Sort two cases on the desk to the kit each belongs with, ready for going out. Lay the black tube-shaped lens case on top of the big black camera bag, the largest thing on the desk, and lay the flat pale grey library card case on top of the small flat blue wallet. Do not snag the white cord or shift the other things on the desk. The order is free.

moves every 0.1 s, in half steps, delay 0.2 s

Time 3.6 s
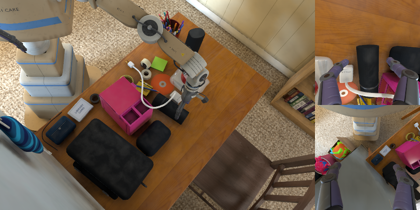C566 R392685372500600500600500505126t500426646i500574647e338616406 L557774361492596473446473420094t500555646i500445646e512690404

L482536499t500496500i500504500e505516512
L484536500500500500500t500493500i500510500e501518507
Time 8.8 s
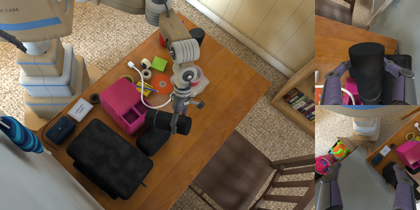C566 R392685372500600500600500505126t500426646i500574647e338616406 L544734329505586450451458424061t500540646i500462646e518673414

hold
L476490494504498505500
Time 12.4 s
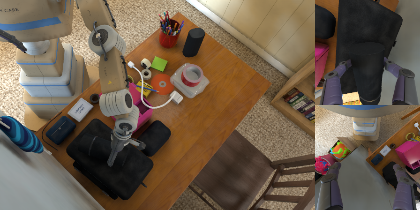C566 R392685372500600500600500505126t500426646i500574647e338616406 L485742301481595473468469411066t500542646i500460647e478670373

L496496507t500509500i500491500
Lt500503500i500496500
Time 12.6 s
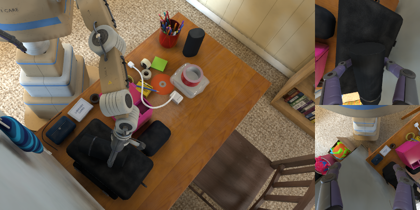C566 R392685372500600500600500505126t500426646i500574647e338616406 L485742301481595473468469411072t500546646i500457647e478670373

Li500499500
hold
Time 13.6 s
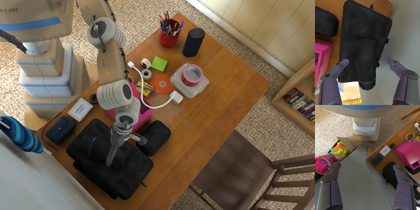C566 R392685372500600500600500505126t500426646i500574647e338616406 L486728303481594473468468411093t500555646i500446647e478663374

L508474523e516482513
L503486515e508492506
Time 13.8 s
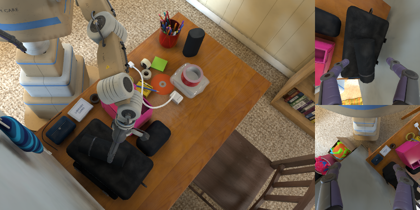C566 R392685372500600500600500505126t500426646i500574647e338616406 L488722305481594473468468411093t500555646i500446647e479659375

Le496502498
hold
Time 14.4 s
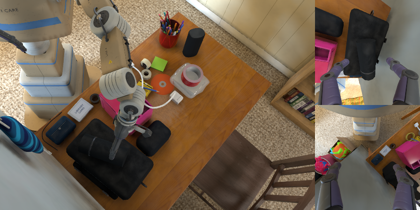C566 R392685372500600500600500505126t500426646i500574647e338616406 L489720306481595473468469411093t500555646i500446647e481656378

hold
L496498507
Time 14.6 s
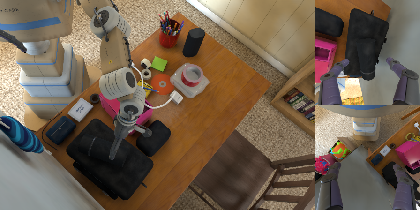C566 R392685372500600500600500505126t500426646i500574647e338616406 L489720306481595473468468411093t500555646i500446647e481656378

hold
hold
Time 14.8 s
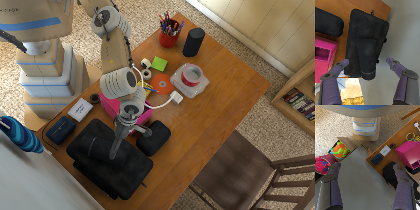C566 R392685372500600500600500505126t500426646i500574647e338616406 L489720307481595473468468411093t500555646i500446647e482656378

L491500513501506498500t500501500i500498500
L483502523501516498500
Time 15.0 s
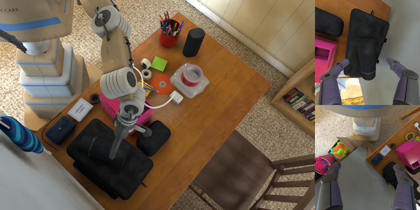C566 R392685372500600500600500505126t500426646i500574647e338616406 L489720307481595473468468411093t500555646i500446647e482656378

L478504532500524500500i500499500e533492522
L473506538499530502500e537494524
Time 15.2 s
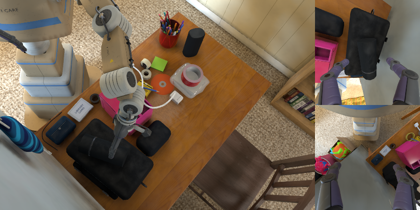C566 R392685372500600500600500505126t500426646i500574647e338616406 L488721308481595474465469411094t500556646i500445647e482656378

L469510545501534503500e533498522
L465512549501538503500
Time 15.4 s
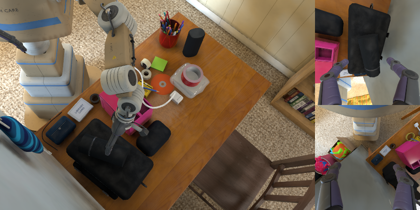C566 R392685372500600500600500505126t500426646i500574647e338616406 L486721311479595476457469415095t500556646i500444647e486655381

L461516552502538501500
L461518552500538500500
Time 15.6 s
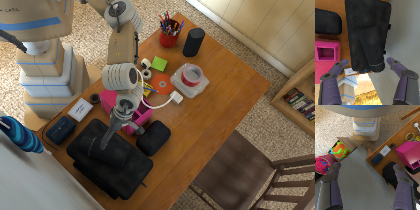C566 R392685372500600500600500505126t500426646i500574647e338616406 L483723315475595479447469422095t500556646i500444647e491654384

L458520552498538499500
L458524552498538499500
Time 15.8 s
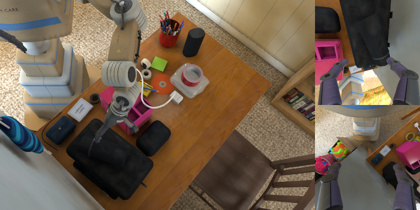C566 R392685372500600500600500505126t500426646i500574647e338616406 L479725320473595483436469430095t500556646i500444647e494654387

L456526552498538499500
L456532549498536499500
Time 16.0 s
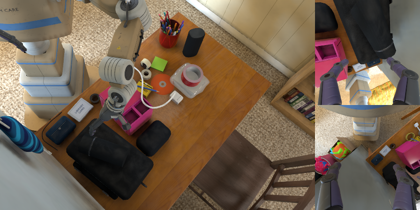C566 R392685372500600500600500505126t500426646i500574647e338616406 L474728326471595486426469440095t500556646i500444647e498655390

L451538549497538496500
L449542548496538495500
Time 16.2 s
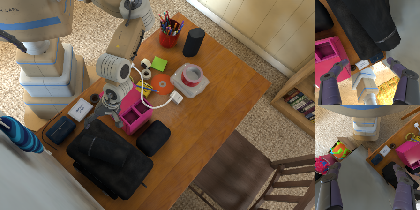C566 R392685372500600500600500505126t500426646i500574647e338616406 L470731331470595489419469451095t500556646i500444647e500656392

L450544546496536495500
L450550546494536494500
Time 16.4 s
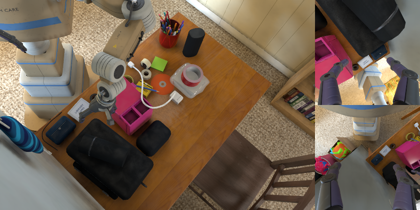C566 R392685372500600500600500505126t500426646i500574647e338616406 L465735336471595493412470463095t500556646i500444647e502658393

L450554546495536493500
L450558546493538492500
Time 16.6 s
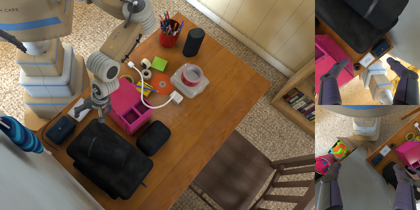C566 R392685372500600500600500505126t500426646i500574647e338616406 L460741340472596495407471476095t500556646i500444647e502659393

L452560547492536494500
L456564549490536493500
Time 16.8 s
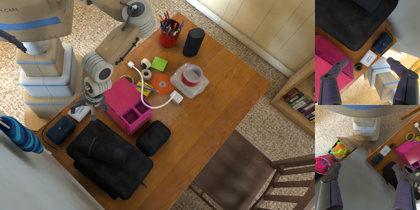C566 R392685372499600500600501505126t500426646i500574647e338616406 L455747345474596496404474489095t500556646i500444647e502662391

L460562549489534492500
L463558544486534492500
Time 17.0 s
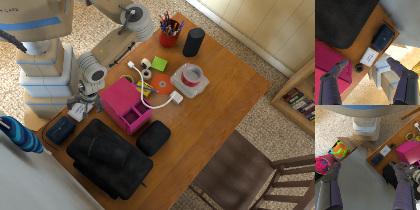C566 R392685372500600500600500505126t500426646i500574647e338616406 L451752349476597497403476499095t500556646i500444647e501664390

L467558541484534491500
L471560537482532491500
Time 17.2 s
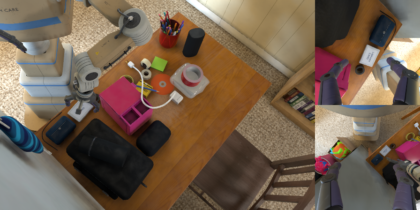C566 R392685372500600500600500505126t500426646i500574647e338616406 L446761355479598495403480516095t500556646i500444647e500667388

L474558531481530492500
L479554527481530492500
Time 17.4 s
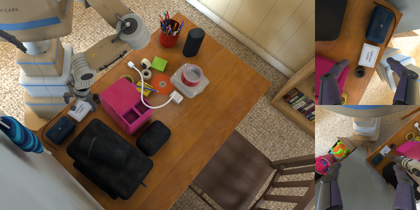C566 R392685372500600500600500505126t500426646i500574647e338616406 L443768359482598492406485529095t500556646i500444647e498671385

L486550522481526492500
L490544515483522493500
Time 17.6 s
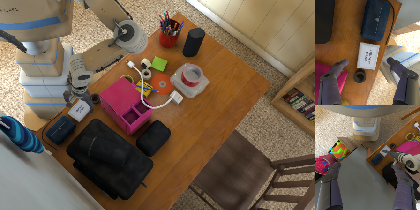C566 R392685372500600500600500505126t500426646i500574647e338616406 L441774361483598488409490541095t500556646i500444647e496675383

L494532508488516493500e489524492
L497522505491512495500e491516495
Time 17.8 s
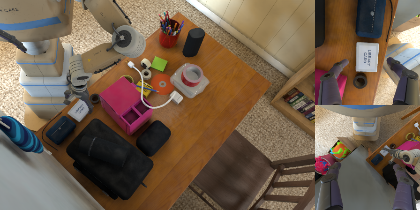C566 R392685372500600500600500505126t500426646i500574647e338616406 L439779363485597484412494548095t500556646i500444647e494679382

L499510502
hold
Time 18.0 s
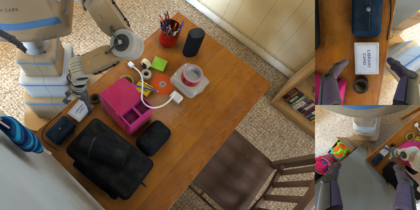C566 R392685372500600500600500505126t500426646i500574647e338616406 L439783364486597480416499554095t500556646i500444647e493682381

hold
hold
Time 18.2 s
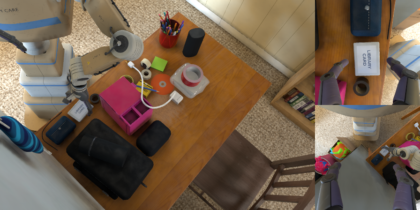C566 R392685372500600500600500505126t500426646i500574647e338617406 L439784364486597479417500556095t500556646i500444647e493683381

hold
hold
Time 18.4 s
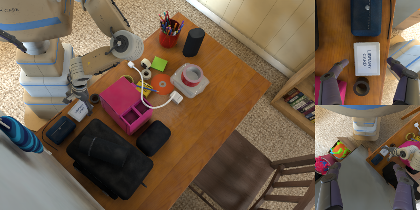C566 R392685372500600500600500505126t500426646i500574647e338617406 L439784364486597479417500556095t500556646i500444647e493683381

L498498499
L499498497
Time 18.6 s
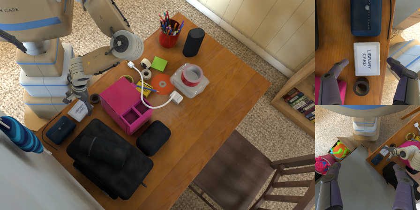C566 R392685372500600500600500505126t500426646i500574647e338617406 L439784364486597479417500556095t500556646i500444647e493683381

hold
hold
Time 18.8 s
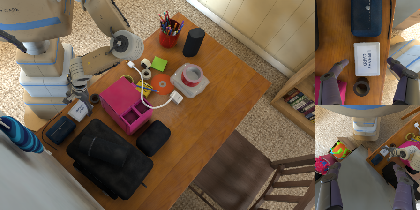C566 R392685372500600500600500505126t500426646i500574647e338617406 L439784363486597479417500556095t500556646i500444647e493683381

L498510504498502499500t500496500i500503500
L498522504i500505500
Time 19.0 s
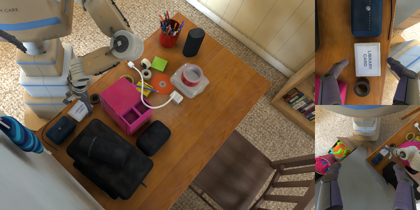C566 R392685372500600500600500505126t500426646i500574647e338617406 L439784363486597479417500556095t500556646i500444647e493683381

L499526502t500487500i500517500
L501524503499500502500t500498500i500505500
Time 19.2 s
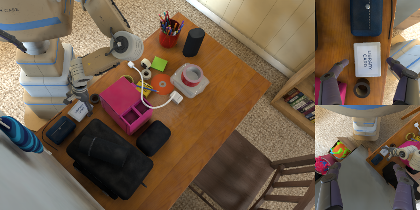C566 R392685372500600500600500505126t500426646i500574647e338617406 L439786363486597479417501556092t500554646i500445647e493684381

L499514502t500490500i500516499
Lt500505500i500493500
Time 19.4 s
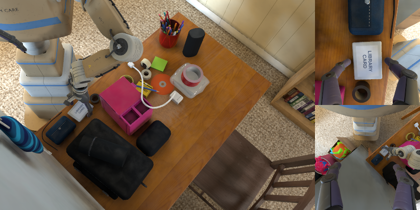C566 R392685372500600500600500505126t500426646i500574647e338617406 L439789363486597479417501556084t500551646i500450647e492687381

Lt500495500i500505500
Lt500491500i500505500
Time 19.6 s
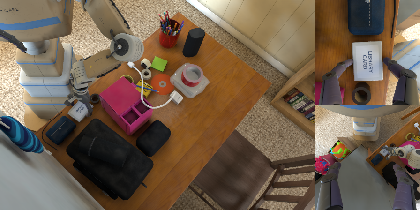C566 R392685373500600500600500505126t500426646i500574647e338617406 L439790363485596478417501556075t500547646i500456646e493688382

hold
Lt500496500
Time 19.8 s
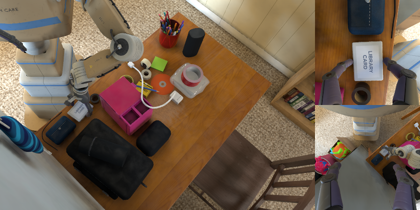C566 R392685372500600500600500505126t500426646i500574647e338617406 L439790363485596478417501556075t500547646i500455646e493688382

Lt500496500i500510500
Lt500485498i500525497
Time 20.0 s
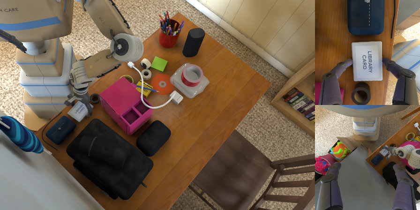C566 R392685372500600500600500505126t500426646i500574647e338617406 L439790363485596478417500557073t500544646i500455646e493688382

Lt500474495i500539491
Lt500471494i500541489
